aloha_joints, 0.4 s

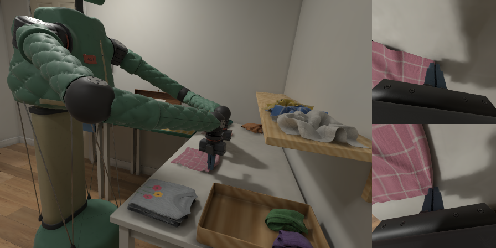R joints 70 27 -91 88 -110 79 -19, 807 -34 811, 3 -1 -100, 99 -12 3, 2. L joints 55 38 -70 93 -119 86 140, 810 182 809, 4 -1 -100, 100 -1 4, 2. Torso joints 751. Base. Camera 931 -849 1213, -29 92 -25, 94 32 8
[0.963, 0.659, -1.217, 1.617, -2.077, 1.509, 2.443, 0.02, 1.227, 0.469, -1.597, 1.543, -1.913, 1.375, -0.338, 0.02, 0.751, 0.000, 0.000, 0.000]

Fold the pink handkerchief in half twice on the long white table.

[0.944, 0.724, -1.195, 1.751, -2.130, 1.465, 2.501, 0.00, 1.254, 0.503, -1.615, 1.674, -2.017, 1.385, -0.236, 0.00, 0.751, 0.000, 0.000, 0.000]
